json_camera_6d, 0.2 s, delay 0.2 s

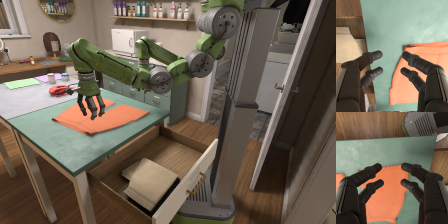R -143 -136 1107, -5 89 45, 81 30 -51, 36, tips 18 -26 146, 18 25 146, -18 25 146, -18 -25 146. L -321 6 779, -4 89 45, -81 -30 50, 36, tips 18 26 146, 18 -26 147, -18 -26 146, -18 26 146. Base. Camera 653, 5 -89 -45
{"right": {"position": [-0.143, -0.136, 1.107], "rotation": [0.584, -0.340, 0.737, 0.810, 0.296, -0.506], "gripper": 0.036, "thumb": [0.018, -0.026, 0.146], "index": [0.018, 0.025, 0.146], "middle": [-0.018, 0.025, 0.146], "ring": [-0.018, -0.025, 0.146]}, "left": {"position": [-0.321, 0.006, 0.779], "rotation": [-0.582, 0.347, -0.736, -0.812, -0.296, 0.503], "gripper": 0.036, "thumb": [0.018, 0.026, 0.146], "index": [0.018, -0.026, 0.147], "middle": [-0.018, -0.026, 0.146], "ring": [-0.018, 0.026, 0.146]}, "base": [0.000, 0.000, 0.000]}

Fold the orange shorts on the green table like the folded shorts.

{"right": {"position": [-0.142, -0.111, 1.097], "rotation": [0.577, -0.343, 0.741, 0.815, 0.294, -0.499], "gripper": 0.036, "thumb": [0.018, -0.027, 0.147], "index": [0.018, 0.026, 0.147], "middle": [-0.018, 0.026, 0.147], "ring": [-0.018, -0.026, 0.147]}, "left": {"position": [-0.330, 0.018, 0.803], "rotation": [-0.589, 0.345, -0.731, -0.807, -0.299, 0.509], "gripper": 0.036, "thumb": [0.018, 0.027, 0.146], "index": [0.018, -0.026, 0.147], "middle": [-0.018, -0.026, 0.146], "ring": [-0.018, 0.027, 0.146]}, "base": [0.000, 0.000, 0.000]}
